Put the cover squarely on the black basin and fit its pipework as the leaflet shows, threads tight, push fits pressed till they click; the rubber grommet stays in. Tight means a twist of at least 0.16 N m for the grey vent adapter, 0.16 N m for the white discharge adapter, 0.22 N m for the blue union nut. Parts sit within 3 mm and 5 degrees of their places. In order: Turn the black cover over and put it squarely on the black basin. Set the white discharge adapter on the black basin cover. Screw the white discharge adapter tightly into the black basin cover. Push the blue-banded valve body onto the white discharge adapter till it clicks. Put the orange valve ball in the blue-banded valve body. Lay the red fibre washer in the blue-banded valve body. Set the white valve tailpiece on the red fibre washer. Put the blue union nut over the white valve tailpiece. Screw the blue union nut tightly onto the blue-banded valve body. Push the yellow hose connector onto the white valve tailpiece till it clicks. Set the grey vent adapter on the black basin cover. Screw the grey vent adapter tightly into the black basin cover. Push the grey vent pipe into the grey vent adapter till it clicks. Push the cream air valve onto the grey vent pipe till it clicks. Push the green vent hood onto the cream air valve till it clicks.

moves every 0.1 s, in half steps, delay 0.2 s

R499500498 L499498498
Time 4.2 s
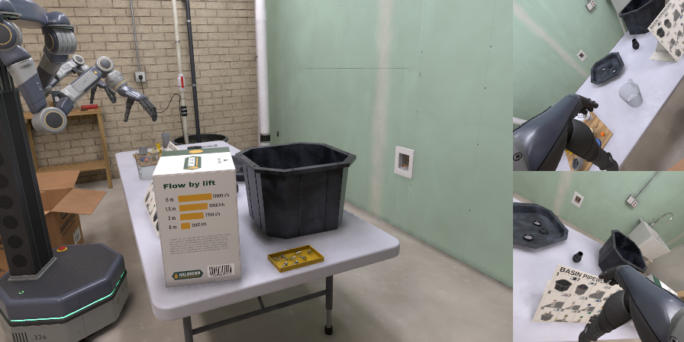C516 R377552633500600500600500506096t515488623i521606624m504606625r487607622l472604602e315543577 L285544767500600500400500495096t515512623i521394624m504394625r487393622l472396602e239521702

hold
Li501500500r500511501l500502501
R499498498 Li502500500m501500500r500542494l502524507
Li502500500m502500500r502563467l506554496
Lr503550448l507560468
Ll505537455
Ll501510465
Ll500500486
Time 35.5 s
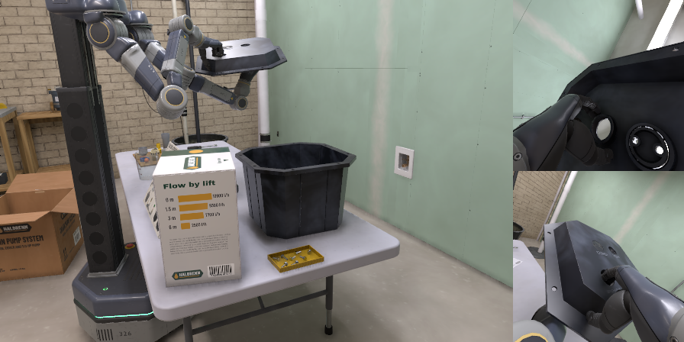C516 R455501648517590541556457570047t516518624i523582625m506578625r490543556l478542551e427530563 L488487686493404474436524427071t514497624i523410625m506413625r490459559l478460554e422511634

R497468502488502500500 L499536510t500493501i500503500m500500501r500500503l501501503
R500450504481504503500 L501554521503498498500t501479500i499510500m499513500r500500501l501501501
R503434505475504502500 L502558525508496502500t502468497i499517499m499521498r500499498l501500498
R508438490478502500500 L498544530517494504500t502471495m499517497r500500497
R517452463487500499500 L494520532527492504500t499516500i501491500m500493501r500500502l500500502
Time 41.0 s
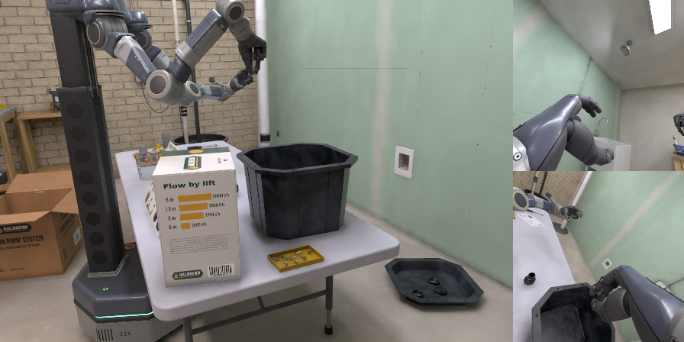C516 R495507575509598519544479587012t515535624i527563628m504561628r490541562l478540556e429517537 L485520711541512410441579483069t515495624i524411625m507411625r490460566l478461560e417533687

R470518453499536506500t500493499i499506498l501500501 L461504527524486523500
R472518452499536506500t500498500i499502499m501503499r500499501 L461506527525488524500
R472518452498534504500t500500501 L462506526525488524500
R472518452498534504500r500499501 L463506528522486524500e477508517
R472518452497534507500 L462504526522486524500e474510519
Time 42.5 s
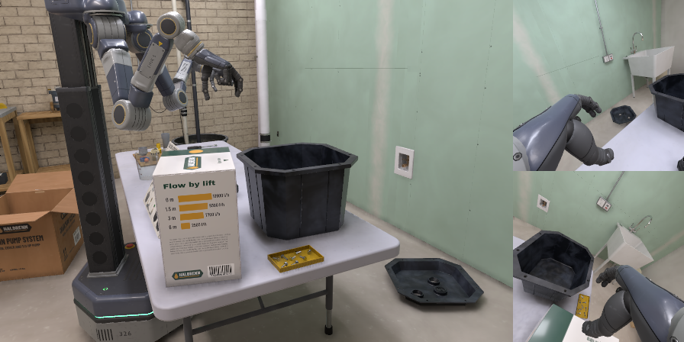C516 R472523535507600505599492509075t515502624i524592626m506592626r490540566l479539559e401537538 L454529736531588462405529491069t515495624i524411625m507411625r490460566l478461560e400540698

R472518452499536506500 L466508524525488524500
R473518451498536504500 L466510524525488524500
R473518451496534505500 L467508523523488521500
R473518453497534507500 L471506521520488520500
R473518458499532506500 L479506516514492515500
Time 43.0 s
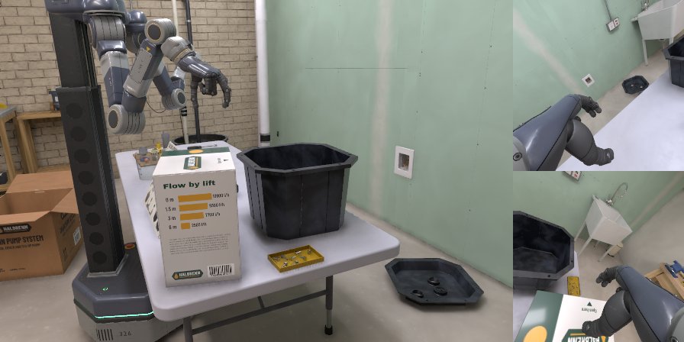C516 R465528521504600502597496475075t515502624i524592626m506592626r490540566l479539559e395540541 L444532744511599487402509483069t515495624i524411625m507411625r490460566l478461560e398540700

R475516461498528504500 L488504510508496509500
R483510470499520503500 L492502505505498504500
R489506483499512503500
R495502492498506501500
hold
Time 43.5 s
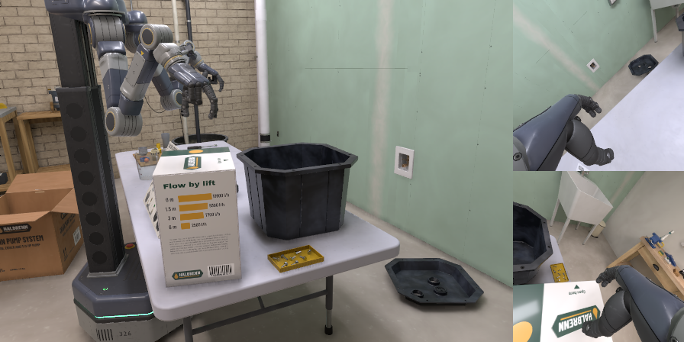C516 R458533510500600500587500450075t515502624i524592626m506592626r490540566l479539559e393542543 L439533748500600500403500477069t515495624i524411625m507411625r490460566l478461560e397540701

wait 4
R500500500 L498500501
hold
hold
hold
B500499500
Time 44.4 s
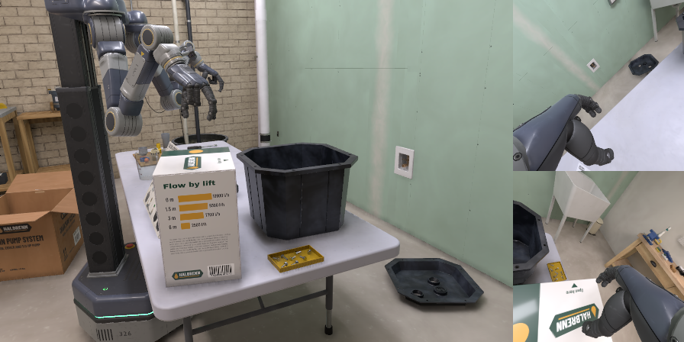C516 R458533509500600500585500448075t515502624i524592626m506592626r490540566l479539559e393542543 L439534748500600500403500477069t515495624i524411625m507411625r490460566l478461560e397541701

B498494501
B496487502
B494479504
R496502493 B492472505
B489465506
B487459507
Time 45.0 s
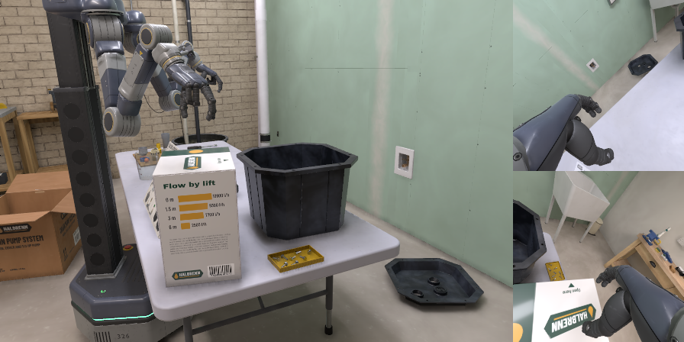C516 R458533505500600499586500448075t515502624i524592626m506592626r490540566l479539559e392542538 L437534744500600499403500477069t515495624i524411625m507411625r490460566l478461560e395540695

B486454509
B485449510
B484444510
B483440510
B482437511
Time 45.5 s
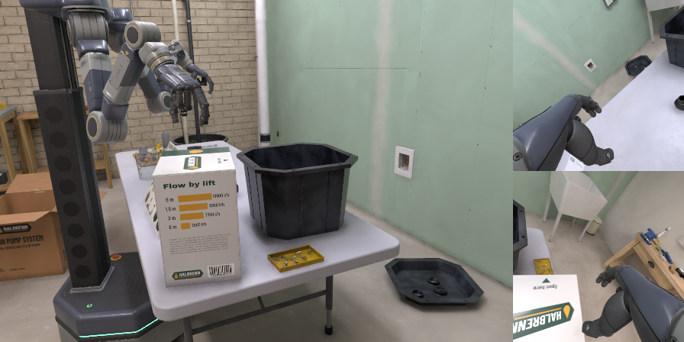C516 R456533484500600499587500451075t515502624i524592626m506592626r490540566l479539559e389542515 L427534722500600500404500474069t515495624i524411625m507411625r490460566l478461560e387541673

B481435512
B481434512
B480433512
B480433512
B481434512
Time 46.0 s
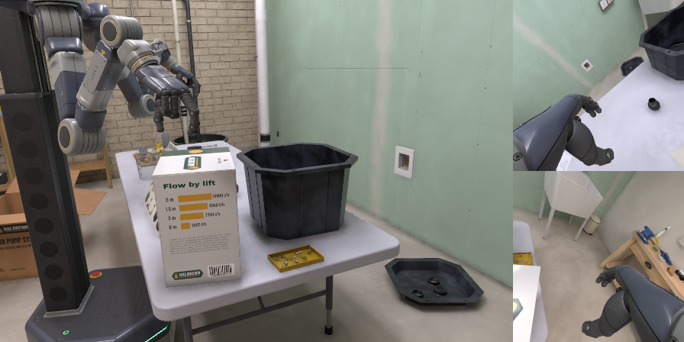C516 R454533452500600500589500455075t515502624i524592626m506592626r490540566l479539559e386542481 L415533689500600500405500470069t515495624i524411625m507411625r490460566l478461560e377540638

B482436511
B482439511
B483442510
B484446510
B485451509
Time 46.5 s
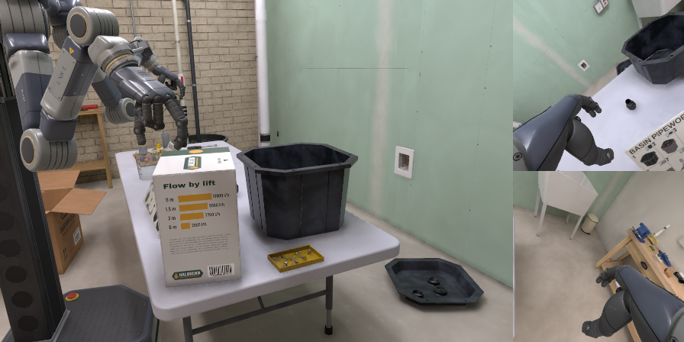C516 R454534420500600500591500459075t515502624i524592626m506592626r490540566l479539559e384542446 L405533654500600500406500465069t515495624i524411625m507411625r490460566l478461560e369541602

B487456508
B489462507
B491468506
B492475504
B494482503
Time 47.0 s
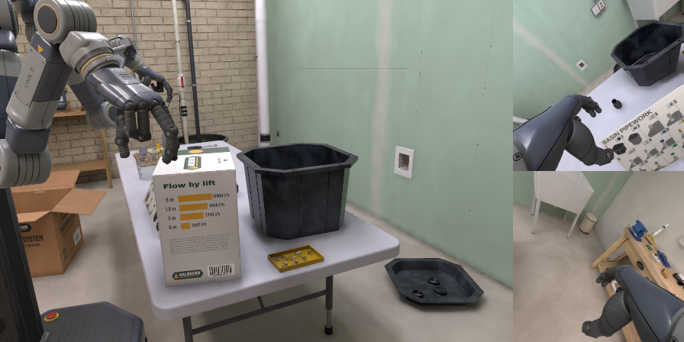C516 R454534396500600500592500462075t515502624i524592626m506592626r490540566l479539559e384542420 L397533629500600500407500462069t515495624i524411625m507411625r490460566l478461560e364541576

B497489502
hold
B501497502
B502495506
B503490511
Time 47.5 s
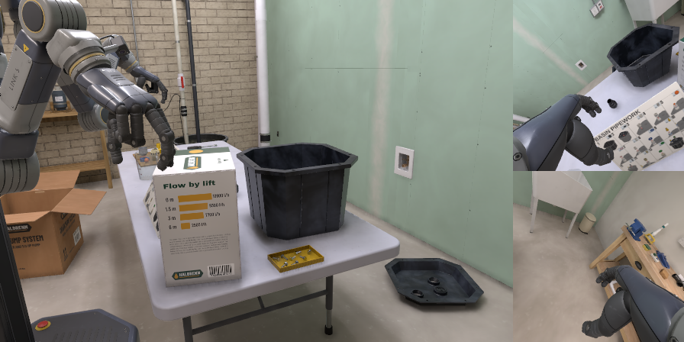C516 R455534388500600500593500463075t515502624i524592626m506592626r490540566l479539559e385542411 L395533621500600500408500461069t515495624i524411625m507411625r490460566l478461560e362540567

B504485515
B505481518
B506477522
B507474526
B509470530
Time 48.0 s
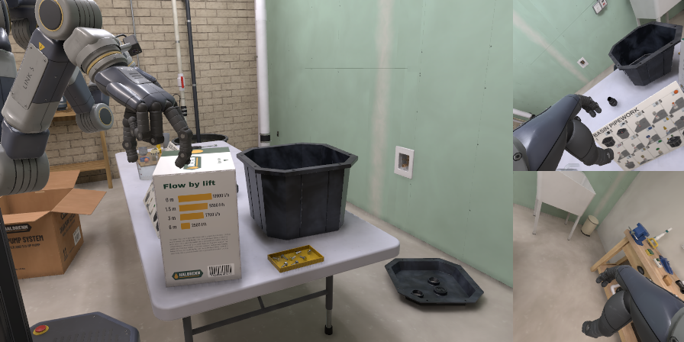C516 R462533389500600499594500467075t515502624i524592626m506592626r490540566l479539559e391542408 L392533618500600500410500457069t515495624i524411625m507411625r490460566l478461560e362540562

B510467534
B511464538
B513460541
B514456544
B515454547
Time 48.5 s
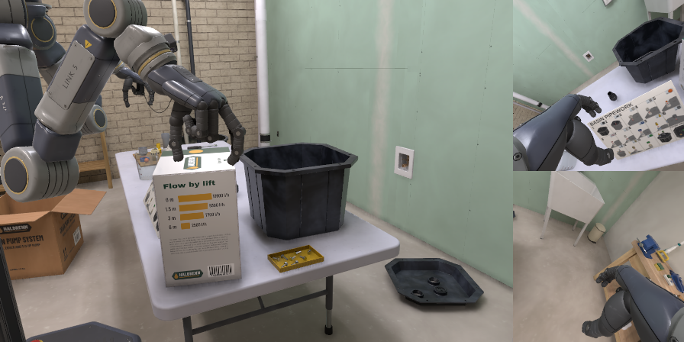C516 R482533390500600499598500479075t515502624i524592626m506592626r490540566l479539559e409542400 L385534609500600500416500446069t515495624i524411625m507411625r490460566l478461560e361540550

B516451550
B517448553
B517445556
B518443558
B519441560
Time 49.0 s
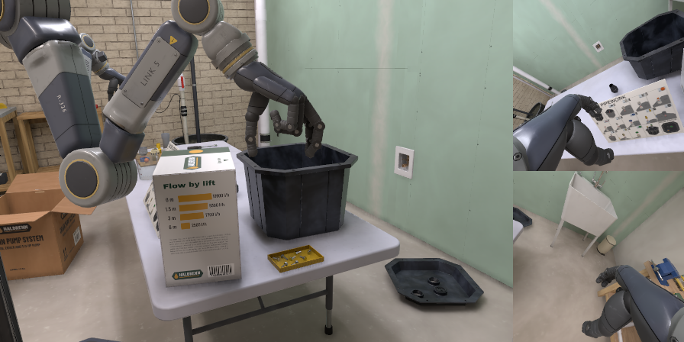C516 R513533396500600499600500498075t515502624i524592626m506592626r490540566l479539559e439542392 L376534593500600500427500432069t515495624i524411625m507411625r490460566l478461560e364540531

B521439562
B522437565
B522435566
B522434568
B523433569
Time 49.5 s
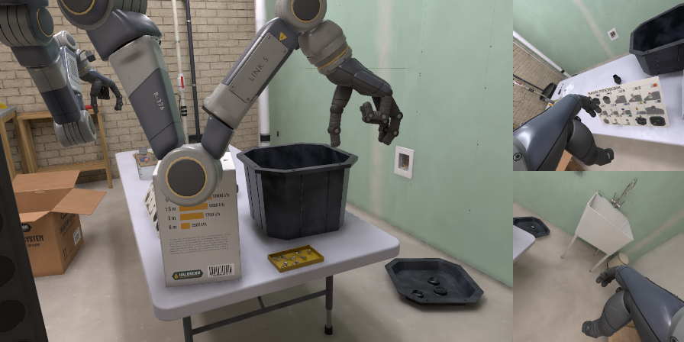C516 R549533412500600499598500521075t515502624i524592626m506592626r490540566l479539559e478542391 L369533571500600500445500416069t515495624i524411625m507411625r490460566l478461560e372540507

B523432570
B523431570
B524431571
B524430572
B524430572
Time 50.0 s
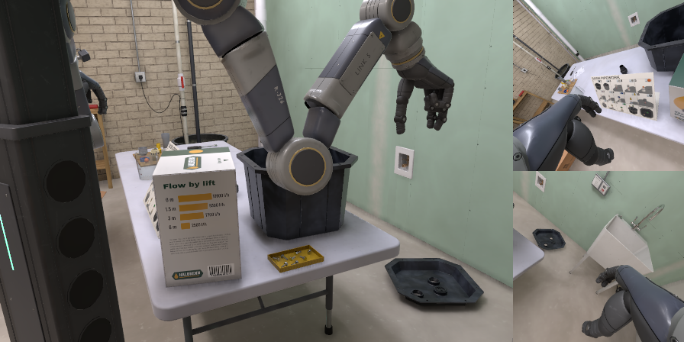C516 R583533439500600499589500547075t515502624i524592626m506592626r490540566l479539559e521542400 L368533545500600500470500405069t515495624i524411625m507411625r490460566l478461560e388540484

B524430572
B524431571
B523431571
B523432570
B523433569
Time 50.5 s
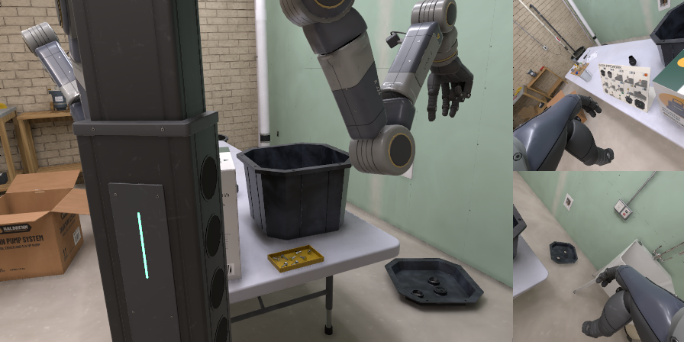C516 R610533476500600499572500569075t515502624i524592626m506592626r490540566l479539559e561542422 L374533518500600500497500400069t515495624i524411625m507411625r490460566l478461560e410540466

B522434567
B522436566
B521437564
B520439562
B519441560
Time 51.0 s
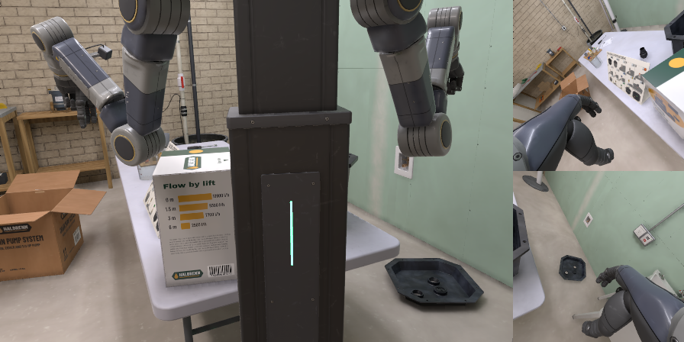C516 R626534518500600500551500586075t515502624i524592626m506592626r490540566l479539559e592542452 L387533496500600500524500403069t515495624i524411625m507411625r490460566l478461560e435541455

B519444558
B518446555
B517449552
B515451550
B514454547
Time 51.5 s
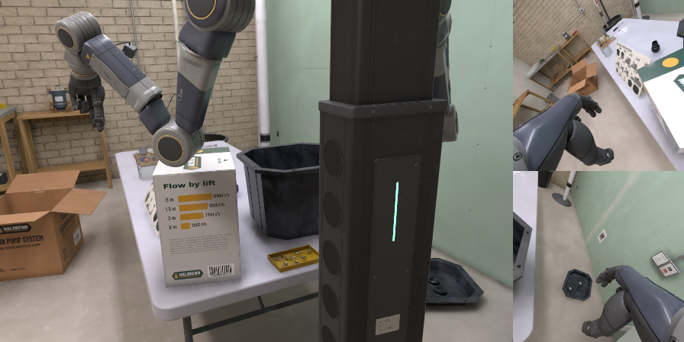C516 R630534556500600500530500595075t515502624i524592626m506592626r490540566l479539559e612542484 L402533480500600500545500411069t515495624i524411625m507411625r490460566l478461560e458540451

B513457544
B513461540
B511464536
B510467533
B509471530
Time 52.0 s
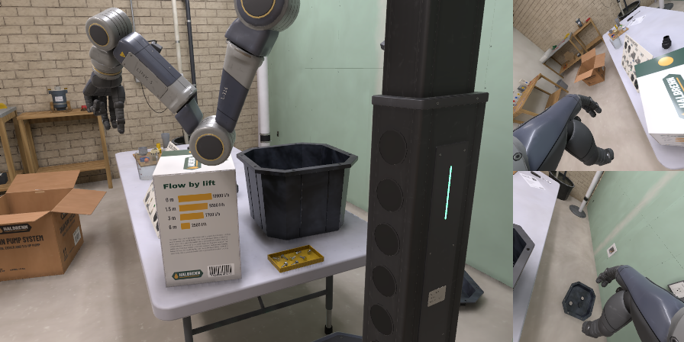C516 R627534585500600500513500599075t515502624i524592626m506592626r490540566l479539559e622542511 L416533470500600500560500420069t515495624i524411625m507411625r490460566l478461560e476541451

B507475526
B506479521
B505482517
B504486514
B503490510
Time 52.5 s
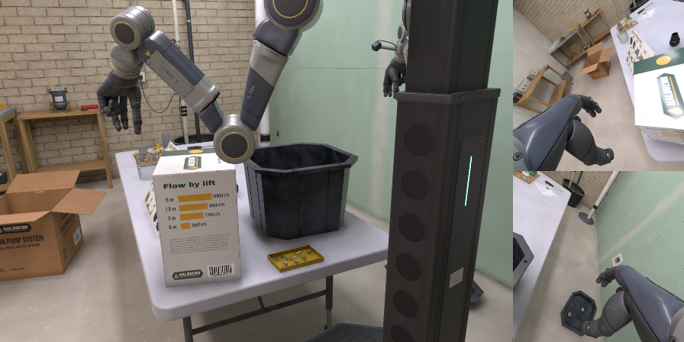C516 R622534602500600500502500600075t515502624i524592626m506592626r490540566l479539559e625542529 L425533465500600500569500427069t515495624i524411625m507411625r490460566l478461560e487541453

B502495506
hold
hold
hold
hold
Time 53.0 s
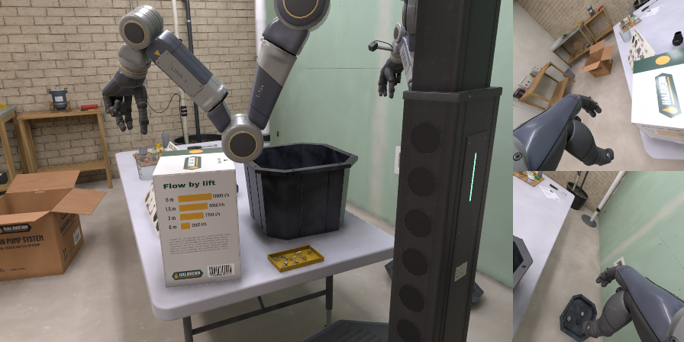C516 R620534608500600500499500600075t515502624i524592626m506592626r490540566l479539559e626542534 L428533464500600500571500430069t515495624i524411625m507411625r490460566l478461560e491541454

hold
R517520494500506500500 L496490472500494500500
R536542486500514500500 L489482441500486500500
R552558481500522500500 L482476416500480500500e469486470
R560568479500526500500 L478472402500476500500e470486441
